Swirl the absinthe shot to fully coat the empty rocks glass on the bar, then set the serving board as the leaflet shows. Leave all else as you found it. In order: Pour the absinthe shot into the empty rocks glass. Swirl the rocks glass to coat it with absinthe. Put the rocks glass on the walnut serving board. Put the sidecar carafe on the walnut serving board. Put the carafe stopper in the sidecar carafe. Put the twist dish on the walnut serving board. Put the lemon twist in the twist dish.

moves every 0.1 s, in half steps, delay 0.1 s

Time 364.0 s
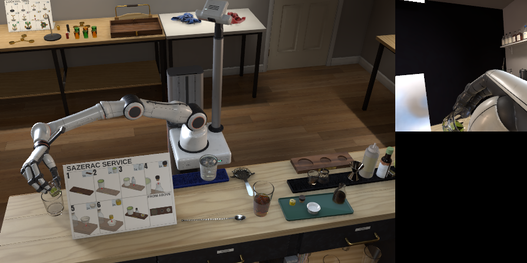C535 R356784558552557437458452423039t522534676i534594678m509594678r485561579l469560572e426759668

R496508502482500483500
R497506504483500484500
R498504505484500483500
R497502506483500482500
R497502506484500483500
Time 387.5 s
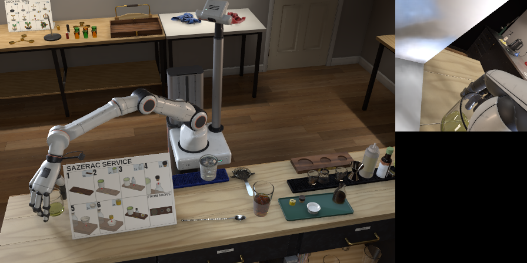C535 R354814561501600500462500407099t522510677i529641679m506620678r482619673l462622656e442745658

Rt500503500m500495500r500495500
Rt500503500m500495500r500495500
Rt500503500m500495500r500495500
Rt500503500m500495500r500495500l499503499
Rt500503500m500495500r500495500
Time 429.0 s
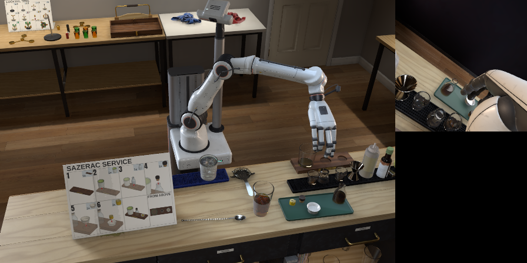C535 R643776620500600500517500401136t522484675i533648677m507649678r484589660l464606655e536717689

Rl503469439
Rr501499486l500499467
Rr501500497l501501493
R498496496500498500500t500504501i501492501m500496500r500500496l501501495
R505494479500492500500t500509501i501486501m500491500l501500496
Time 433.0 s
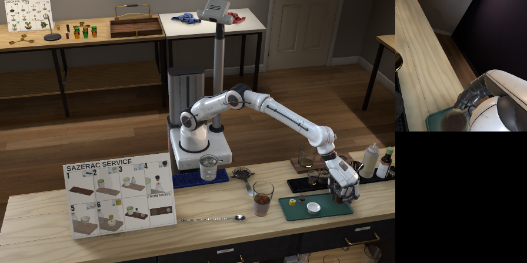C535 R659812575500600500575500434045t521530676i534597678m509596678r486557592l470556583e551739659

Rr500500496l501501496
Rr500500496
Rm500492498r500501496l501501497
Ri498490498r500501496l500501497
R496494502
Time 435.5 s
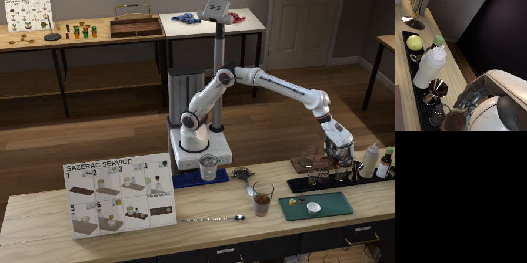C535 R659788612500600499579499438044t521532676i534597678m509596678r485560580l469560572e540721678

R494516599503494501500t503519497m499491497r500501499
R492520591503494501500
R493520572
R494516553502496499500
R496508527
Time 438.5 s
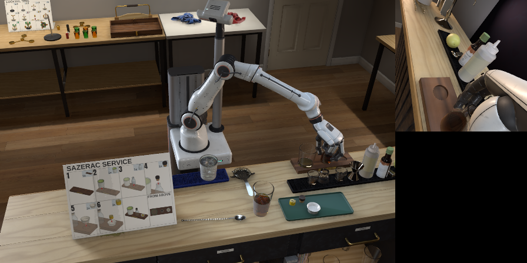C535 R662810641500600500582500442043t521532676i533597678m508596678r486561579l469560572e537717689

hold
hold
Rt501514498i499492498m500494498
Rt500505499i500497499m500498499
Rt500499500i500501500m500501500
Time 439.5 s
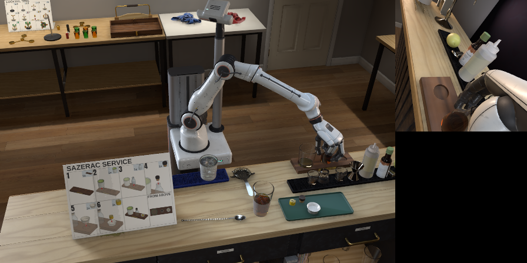C535 R662810641500600500582500442050t521529676i534600678m508599678r486561579l469560572e537717689

Rt500497500m501508500r500497509l501497507
Rr500499506l501498504
Rr500500504l501498508
Rr500500503l501499506
Rl501499506
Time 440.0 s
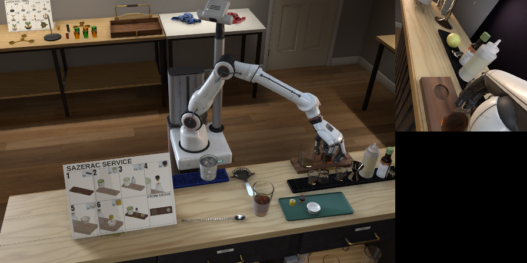C535 R662810641500600500582500443062t521525676i534608678m509608678r486557588l469556580e537717689

Rr500500503
Rr500500503
R498496501r500500503
R498480501
R497458499
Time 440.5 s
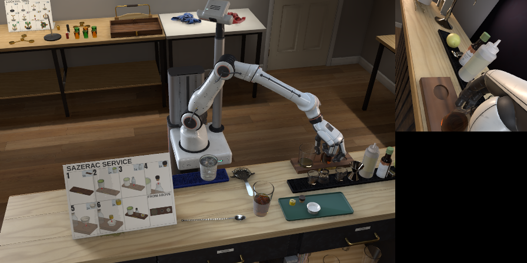C535 R662809641500600500582500442062t521525676i534608678m509608678r486557593l470555585e537717689

R497430499r500500501
R494414497500498500500
R482412480498494501500
R468428458499492503500
R453454434503488501500
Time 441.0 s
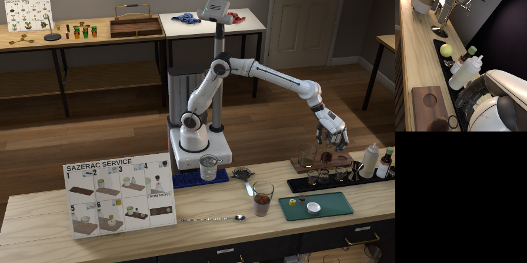C535 R659790638500600499583499445062t521525676i534608678m509608678r486557594l470555585e533715690

R440480417503482501500
R436504410500480500500
R438516410500482500500
R441526411500482500500
R442532413500482500500
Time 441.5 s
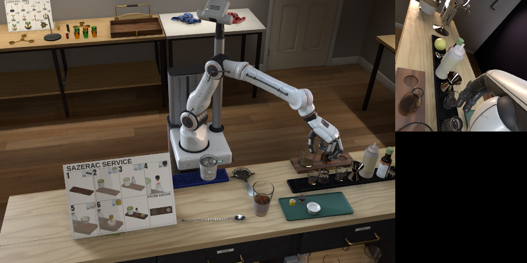C535 R644788615500600500592500460062t521525676i534608678m509608678r486557594l470555585e528714684

R442536413500482500500
R442536413500482500500
R443532415500482500500
R443530415500480500500
R444528417500482500500
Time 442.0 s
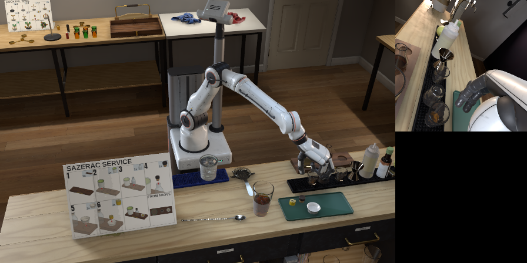C535 R629798591500600500597500477062t521525676i534608678m509608678r486557594l470555585e528718672

R449526421500484500500
R457520437500486500500
R468512453500490500500
R481504478
hold
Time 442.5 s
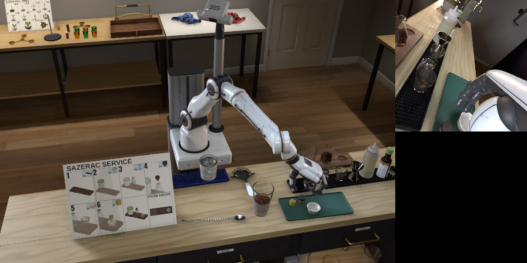C535 R619804573501600500600499490062t521525676i534608678m509608678r486557594l470555585e529726658

hold
hold
hold
hold
hold
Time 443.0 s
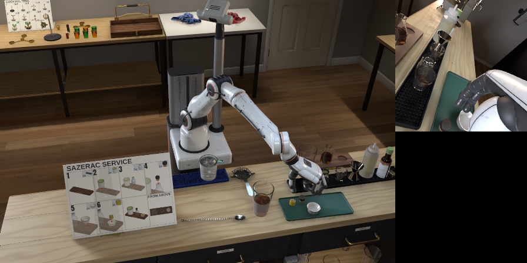C535 R618804573500600500599500490062t521525676i534608678m509608678r486557594l470555585e529726657

hold
hold
R499510507500498500500t500505500i500495500m500495500
R501524511
R501534511500498500500i500495500m500495500
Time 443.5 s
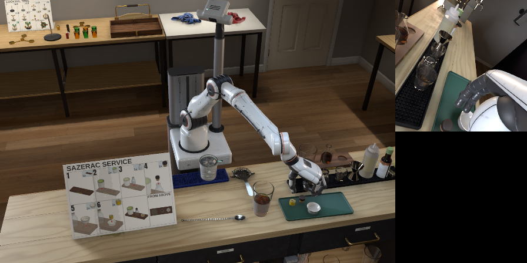C535 R619806574500600500600500491058t521527676i534605678m509606678r486557594l470555585e529726657

R500534509500498500500t500503500i500495500m500495500
R499530507500498500500t500503500i500495500m500495500
R500524504t500503500i500495500m500495500
R497518504t500503500i500495500m500495500
R496514502t500504500i500495500m500495500
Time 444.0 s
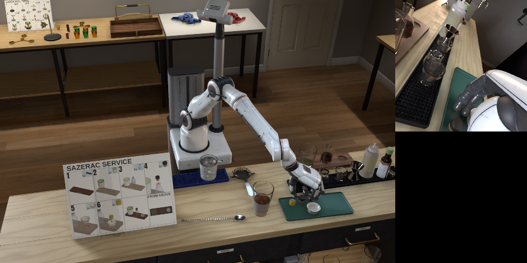C535 R620814575500600500600500492045t522532676i534598678m509598678r486557594l470555585e530727656

Ri500495500m500495500
Rt500504500i500495500m500495500
Rt500504500i500495500m500495500
Rt500504500i500495500m500495500
Rt500504500i500495500m500495500
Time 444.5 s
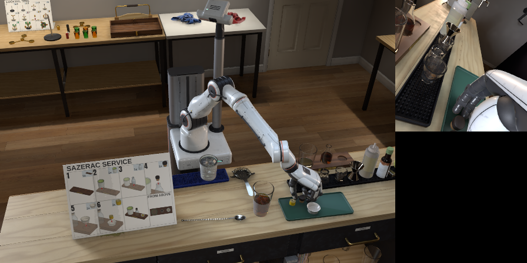C535 R619816575500600500600500492032t522537676i534590678m509590678r486557594l470555585e530727656

Rt500504500i500495500m500495500
Rt499504500i500495500m500495500
Rt499505500i500494500m500495500
Rt500505500i500494500m500495500
Rt500499500i500494500m500500499
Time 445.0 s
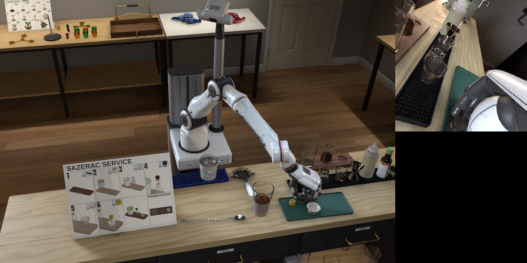C535 R619816575500600500600500492020t521542677i534582678m509584678r486557594l470555585e530727656

Rt500504499i500498499m500498499
Rt500508498i499498498m500497498r500500498l500500498
Rt501511498m500496499r500500496l501500496
Rt501509498r500500496
Ri499497499r500500496l501501496
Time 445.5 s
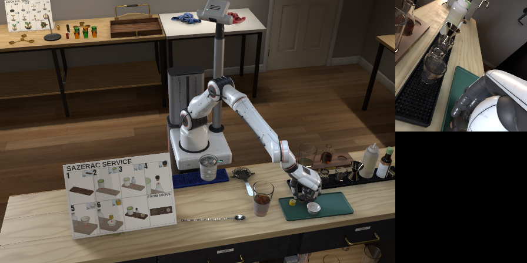C535 R619816575500600500600500492018t521543677i534581678m509583678r486557591l470555582e530727656

Ri499496499m499495498r500500496l501501496
Rr500500496
Rr500501496l500501497
Rr500501496l500501497
R497482504
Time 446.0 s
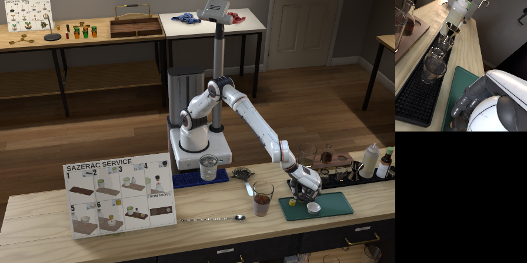C535 R619816575500600500600500492018t521543677i534581678m509583678r486557585l470557577e530727656

R500462504r499501496l500501497
R509438520
R520428541
R534428563t500509498r500502499l500501498
R543436577t500510498i499495499m500495498r500502499
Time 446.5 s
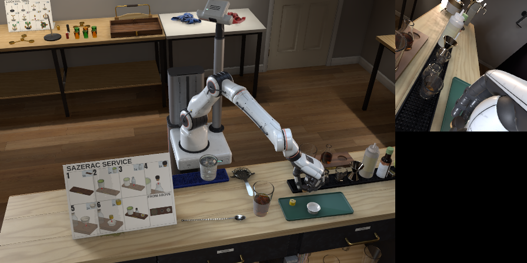C535 R623802581500600500600500492018t522543677i534581678m509583678r486558581l469558573e529724660

R550446585r500502499
R554456589t500510497r499502499
R556464592i499495498
R556470592
R558474596
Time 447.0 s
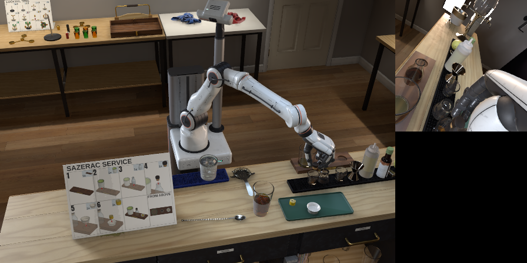C535 R638790605500600500600500492018t521543676i533580678m509583678r485561579l469559572e530718672

R558476596
R556476592
R552478588
R543482577
R532486560
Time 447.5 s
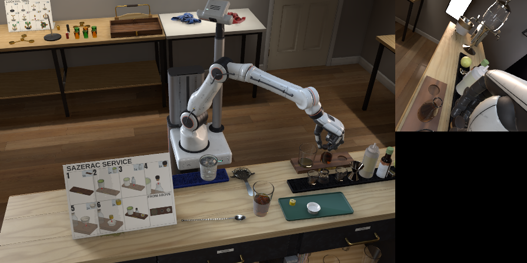C535 R654785630499600500600501492018t521543676i533580678m509583678r485561579l469559572e532717681

R515492533
Rt500509498i499496499
Rt500508498i500497499m500496498
Rt500507499
Rl501500501
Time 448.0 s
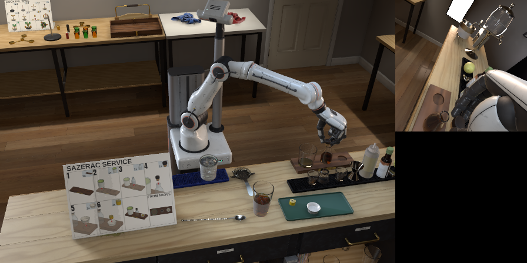C535 R657784636500600500600500492018t521543676i534581678m509583678r485561579l469559572e533716683

Ri499497499
hold
R497498499
hold
hold
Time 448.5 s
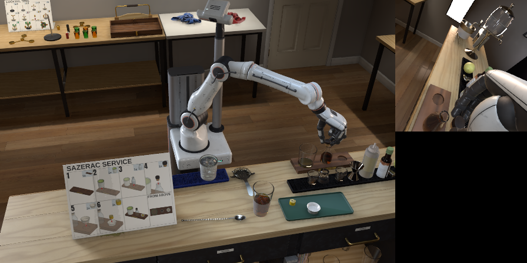C535 R657784635500600501600500492018t521543677i534580678m509583678r485561580l469559572e533717683

hold
R510502515
R521508527
R522516529t501509498m500496499
R514518522
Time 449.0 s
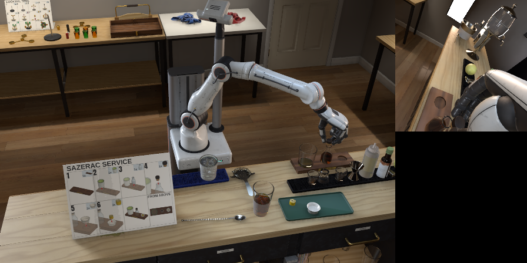C535 R660785639500600501600500492018t521543677i534580678m509583678r485561580l469559572e535717684

R506516511
R500510504499500498500
R496508502
R496506502
R498506501
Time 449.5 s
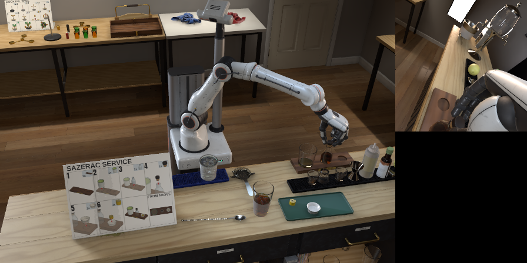C535 R662789641500600500600500492018t521543677i534581678m509584678r485561580l469559572e536717684

R498506501
R496504502
hold
hold
hold
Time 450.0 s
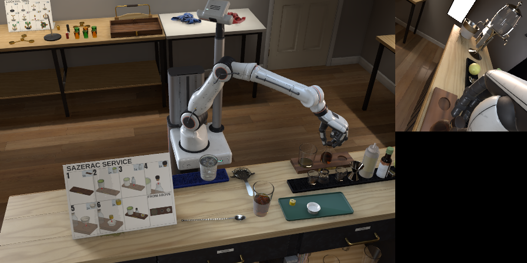C535 R662791641500600500600500492018t521543677i534581678m509584678r485561580l469559572e536717684

R498504501
R498510501
R498514501
R497510499
hold
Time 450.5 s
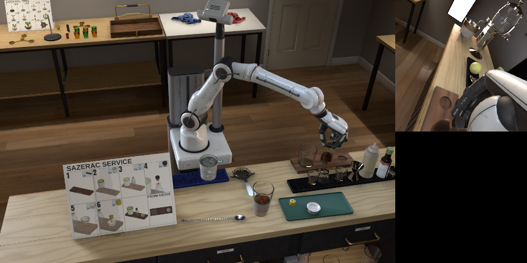C535 R662793641500600500600500492018t521543677i534580678m509583678r485561580l469559572e536718684

R496504502
Rt501510498i499496499m500495498
Rt501511497
hold
hold
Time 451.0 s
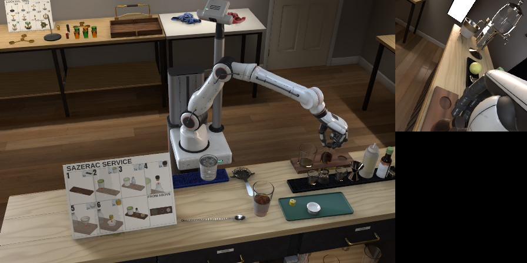C535 R662793641500600500600500492017t521543677i534580678m509583678r485561580l469559572e536718684

hold
hold
hold
hold
hold
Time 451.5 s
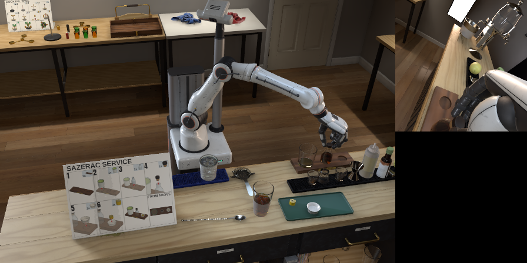C535 R662793641500600500600500492017t521543677i534580678m509583678r485561580l469559572e536718684

hold
hold
hold
hold
hold
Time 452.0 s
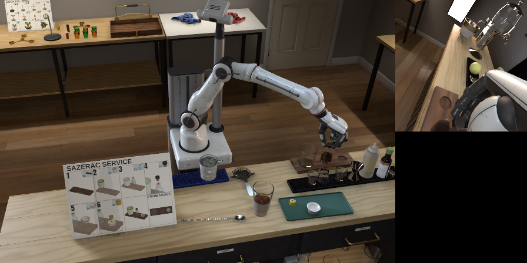C535 R662793641500600500600500492017t521543677i534580678m509583678r485561580l469559572e536718684

hold
hold
Rt500507499i499497499m500496499
Rt500502500i500499500m500499500l500501500
Rt500499500i500501500m500501500l500500501
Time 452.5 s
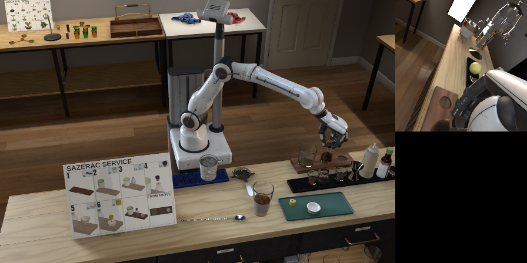C535 R662793641500600500600500492018t521543677i533580678m509583678r485561580l469559572e536718684

Rt500499500i500502500m500502500l500500501
Rt500498500i500503500m500503500l500499500
R497502499t500498500i500503500m500503500
Rt500494500i500509500m500509500r500499502l501499502
Rt500492500i500513500m500510500r500500505l502496504
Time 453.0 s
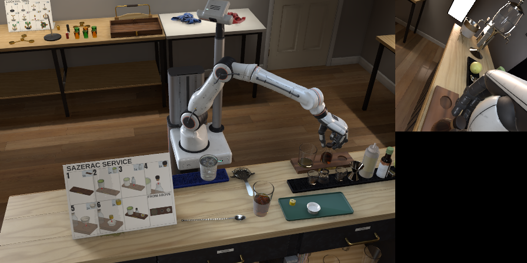C535 R662794641500600500600500492025t521540677i534584678m509587678r485561579l468559572e536718684

Rt500494500r500498505l502497507
Rt500499500i500506500r500497509l501499504
Rt501503500l501500503
Rr500501505l501500502
Rr500500503l501500502
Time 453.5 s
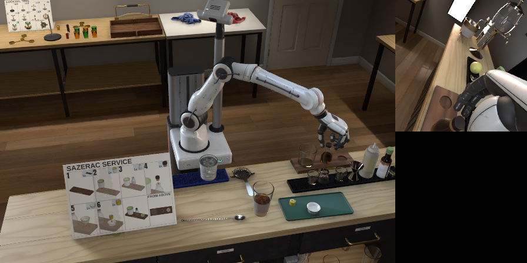C535 R662794641500600500600500492040t521535677i534596678m509596678r485557590l469556579e536718684

Rr500500503l501500502
Rl500500502
Rr500499502l500500503
hold
R496492502t500497500i500503500m500503500l501500502
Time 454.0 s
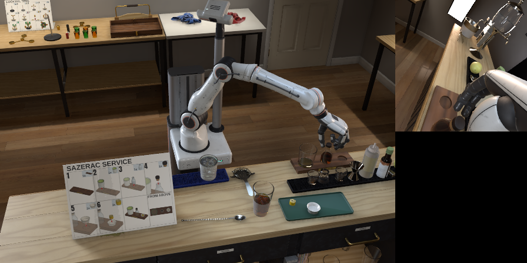C535 R662794641500600500600500492039t522536677i534596678m509596678r486557594l469556583e536718684

R496474502t500492500i500509500m500509500
R495458496t500487500i500514500m500514500
R487452475t500483500i500517500m500516500
R475464452500496500500t500484500i500515500m500515500
R463490427500492500500
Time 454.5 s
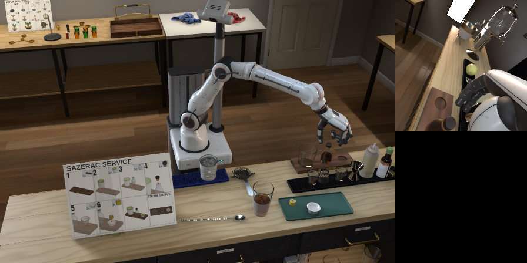C535 R660785637500600500600500493070t521521677i534613678m509613679r486557594l470556584e535717684

R457514412501492502500
R453526405501492502500
R453524405500492500500
R454524405500492500500
R454524406500492500500
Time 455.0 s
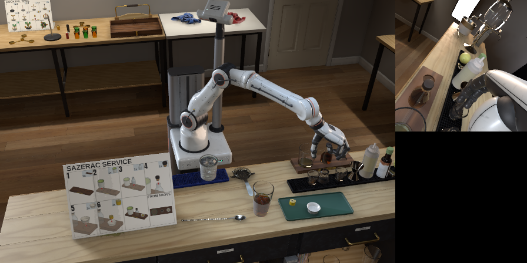C535 R649790613500600500600500501085t521513677i534619678m509619678r486557594l470556584e536720674

R454524405501492502500
R453522407500492500500
R452524406500492500500
R453524407500492500500
R454524406500492500500
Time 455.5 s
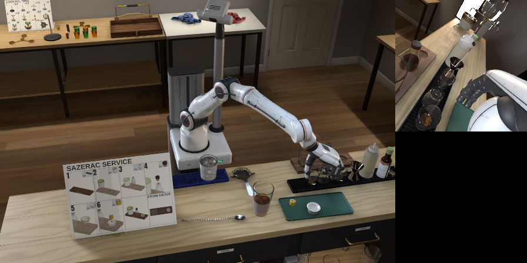C535 R637797586500600500600500509085t521513677i534619678m509619678r486557594l470556584e537729658

R455522408500494500500
R456522410498494501500
R460518421498494501500
R468516436500494500500
R476510456500496500500
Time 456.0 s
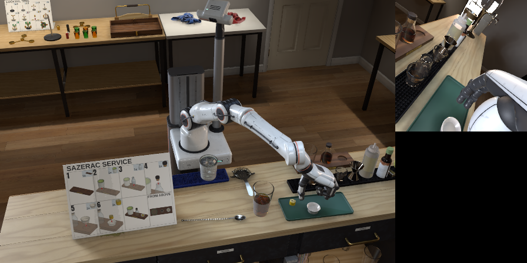C535 R626803562500600500599500516085t521513677i534619678m509619678r486557594l470556584e539747640

R487506480
hold
hold
hold
hold
